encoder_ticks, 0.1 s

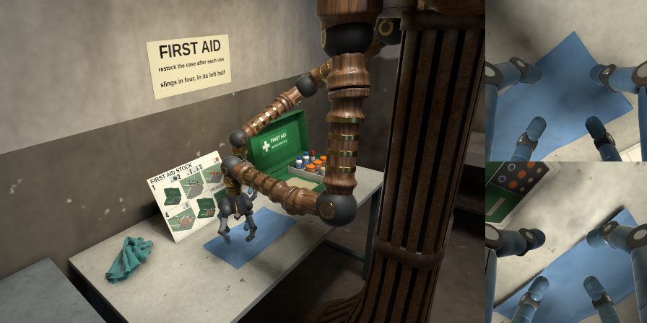R joints 15 58 -108 74 62 -68 -107, 606 34 913, -3 -1 -100, -100 5 2, 76, tips 0 -48 179, 47 0 179, 0 48 179, -47 0 179. L joints -54 -19 47 109 14 -97 -83, 447 292 914, -2 0 -100, 5 100 0, 85, tips 0 52 179, 52 0 179, 0 -53 179, -52 0 179. Torso joints 649. Base. Camera -231 1122 1678, 56 -73 -40, -81 -59 -5
2223,2707,819,2895,2758,1278,827,76,0,-48,179,47,0,179,0,48,179,-47,0,179,1432,1836,2585,3291,2203,946,1102,85,0,52,179,52,0,179,0,-53,179,-52,0,179,649,0,0,2048

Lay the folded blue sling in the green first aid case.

2201,2712,818,2886,2755,1290,775,76,0,-48,179,47,0,178,0,47,179,-48,0,178,1465,1808,2528,3317,2209,960,1198,85,0,52,179,52,0,179,0,-53,179,-52,0,179,649,0,0,2048
